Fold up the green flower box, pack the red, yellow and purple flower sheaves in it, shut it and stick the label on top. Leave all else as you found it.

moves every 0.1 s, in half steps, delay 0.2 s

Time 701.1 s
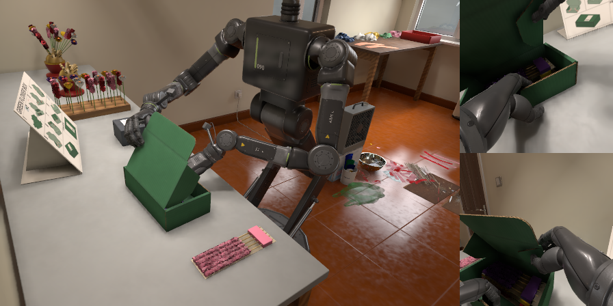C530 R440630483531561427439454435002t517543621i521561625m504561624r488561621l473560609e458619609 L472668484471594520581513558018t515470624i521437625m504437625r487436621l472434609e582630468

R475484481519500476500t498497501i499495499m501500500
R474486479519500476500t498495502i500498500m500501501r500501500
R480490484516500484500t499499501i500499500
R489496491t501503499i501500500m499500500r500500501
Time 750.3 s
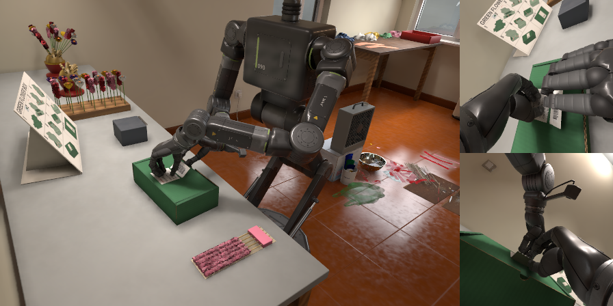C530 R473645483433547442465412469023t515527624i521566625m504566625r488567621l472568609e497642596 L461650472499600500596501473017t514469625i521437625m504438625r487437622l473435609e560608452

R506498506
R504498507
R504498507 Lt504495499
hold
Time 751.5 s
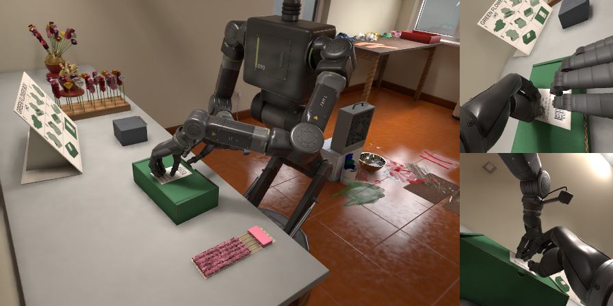C530 R476644486433547442465412469030t515525624i521570625m504569625r488570621l472572609e499642599 L461650472499600500596501473017t515469625i521437625m505438625r487437622l473435609e560608452

R508474561t500492500i500508500m500508500r500508500l500508500 L515496512
R488474563 L533486529t500499500
R473474564 L548486541t498503500
R469474563 L551496544t497504500m500500499
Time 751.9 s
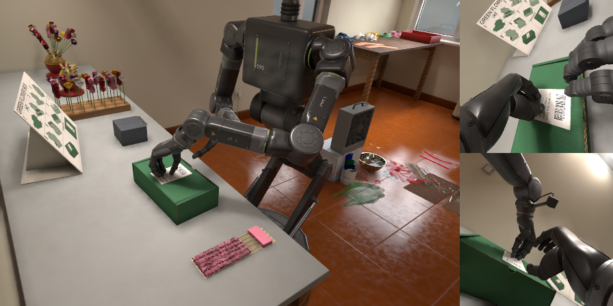C530 R478640495433547442465412469047t515516624i521578625m504578625r487578621l472581609e498640609 L463650473499600500596501473012t518464624i521437625m504437626r487437622l473435609e563609451

R467474564e466474560 L541512533
R466474562e463470559 L521520518
R470478555500502500500e469470553 L504520505
R477484544 L498518501
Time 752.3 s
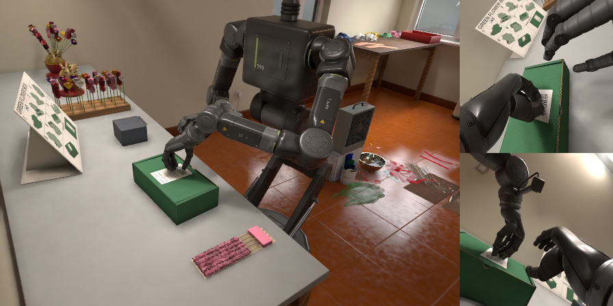C530 R473635508433547442465412469050t515515624i521579625m504579625r487580621l472581609e492635622 L471650480499600500596501474016t515468624i521437625m504437625r487437622l473435609e569612451

R486490526 L500520500
L502522499
R496498499 Lt500499501
Li500500501
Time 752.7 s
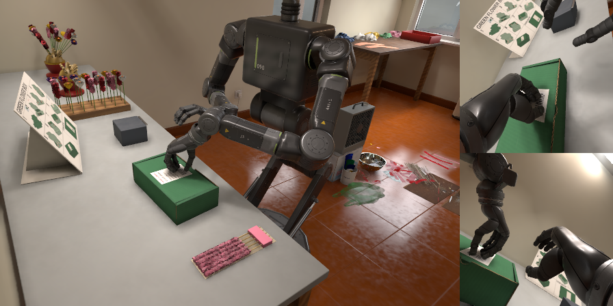C530 R469631516433547442464412469050t515515624i521579625m504580625r487580621l472581609e489631628 L471650481498600500596502474017t515469624i521438625m504438625r487437622l473435609e569612451

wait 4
Li500499500
hold
R499500498
hold
hold
hold
L502516499t501499500
L502508499m500501500
L499500498
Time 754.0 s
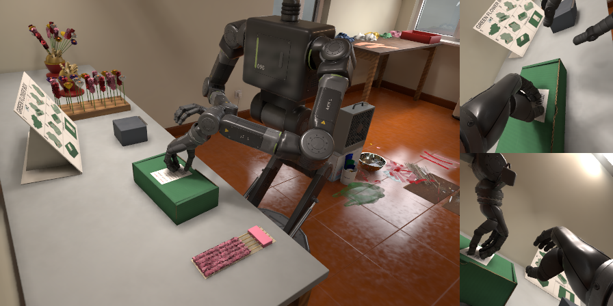C530 R469631516433547443464412469050t515515624i521579625m504580625r487580621l472581609e489631628 L471650481499600500596501474016t515469625i521438626m504437625r487437622l473435609e568612451

L496490495i501499499
L485482486t501500499
L469480472i501500500
L455488460t499501500i500500501m500499500
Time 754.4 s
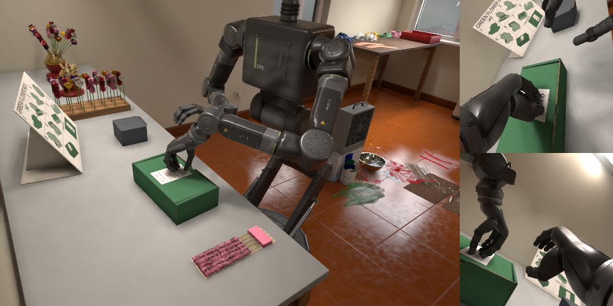C530 R469632516433547443464412469050t515515624i521579625m504580625r487580621l472581609e489631628 L470649480499600501596501474016t516468625i521437625m504438625r487437622l473435609e568611451

L446494453
L452504457i499501500
L466512467
L483520482
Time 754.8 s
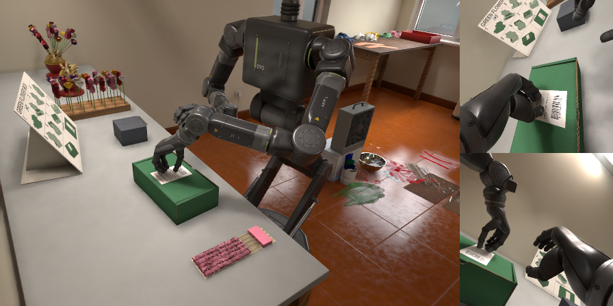C530 R468632516433547443464412469050t515515624i521579625m504580625r487580621l472581609e489631628 L461648472500600501596501473017t515469624i521437626m504437625r487437622l473435609e560608451

L494520494
L500520500
L502522499t500499500
L502526499
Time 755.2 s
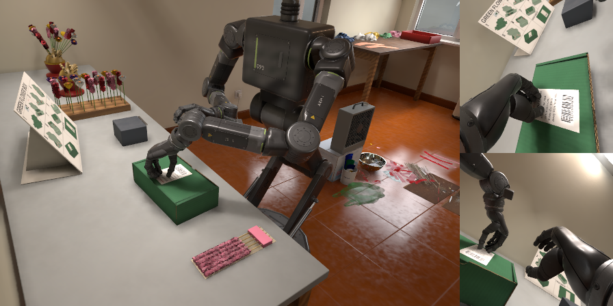C530 R469631516433547443464412469050t515515624i521579625m504580625r487580621l472581609e489631628 L458650470499600501596501473017t515470625i521438625m504437625r487437622l473435609e558608452

L504528499
Lt501498500
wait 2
L504516499t501497500
L504500499t501501500i500496500m500497500r500496500l500496500
L513464494500496500500t501508500i500489500m500490500r500491500l500491500
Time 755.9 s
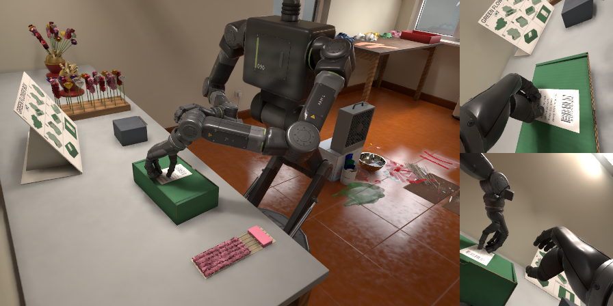C530 R469631516433547443465412469050t515515624i521579625m504580625r487580621l472581609e489631628 L458650470499600500596501473017t515470624i521438625m504437625r487437622l473435609e558608453

L525426485501492502500t501516499i500482499m500483500r500489500l500487500
L553412469501484502500t500516500i500485500r500488500l500487500e549470458
L579430458500478500500t499510500i500493500m500492500r500491500
L593446449500472500500m500498500r500494500
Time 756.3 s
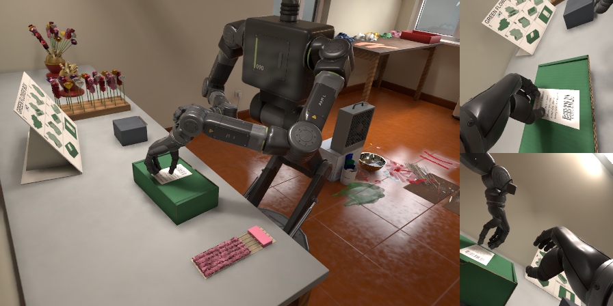C530 R468632516433547443464412469050t515515624i521579625m504580625r487580621l472581609e489631628 L461641468499600501597501477040t516479624i521424625m504425625r487428622l473425609e562605448

L594450447500472500500
L593450445499472498500
L590452448499472498500t500499500
L576460457501476497500
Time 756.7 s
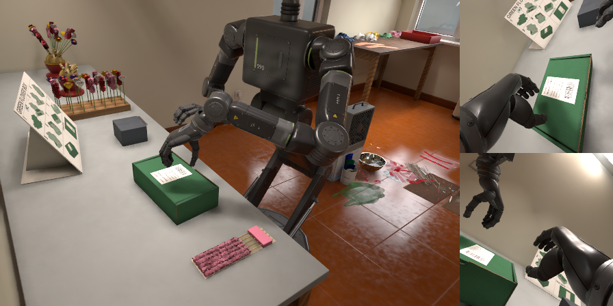C530 R469632516433547443464412469050t515515624i521579625m504580625r487580621l472581609e489631628 L479630458498600500600502495051t515486624i521420625m504420625r487420622l473419609e580601441

L557470470502482499500
L530484483
hold
L500500500499500498500
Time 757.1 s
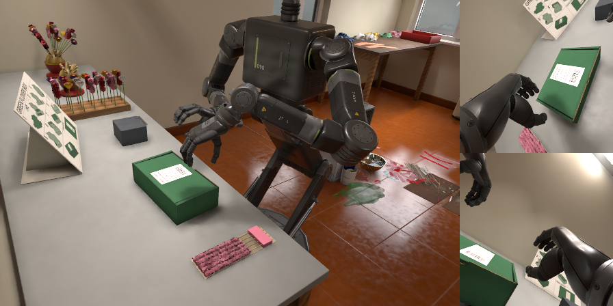C530 R469631516433547443464412469050t515515624i521579625m504580625r487580621l472581609e489631628 L492623450498600500600502510050t515486624i521420625m504420625r487420622l473419609e591598438

hold
hold
hold
hold
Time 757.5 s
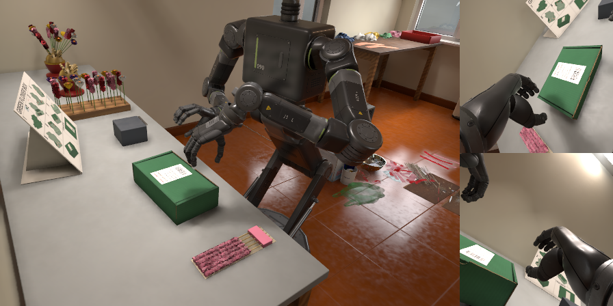C530 R469632516433547443464412469050t515515624i521579625m504580625r487580621l472581609e489631628 L493623450499600500599501510050t515485624i521420625m504420625r487420622l473419609e591598438

hold
hold
hold
hold
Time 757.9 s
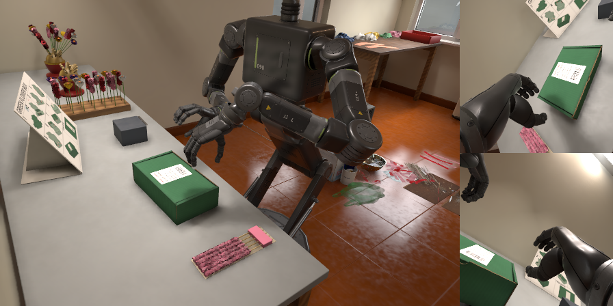C530 R469632516433547443464412469050t515515624i521579625m504580625r487580621l472581609e489631628 L493623450499600500599501510050t515485624i521420625m504420625r487420622l473419609e591598438

hold
hold
hold
hold
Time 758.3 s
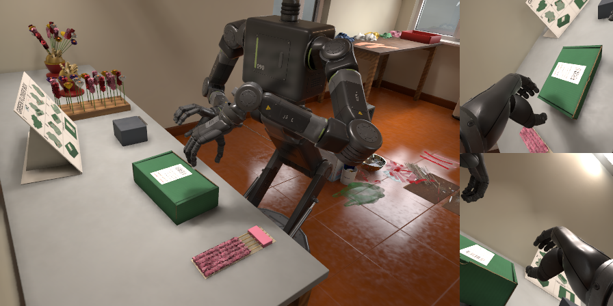C530 R469632516433547443464412469050t515515624i521579625m504580625r487580621l472581609e489631628 L493623450499600500599501510050t515485624i521420625m504420625r487420622l473419609e591598438

done
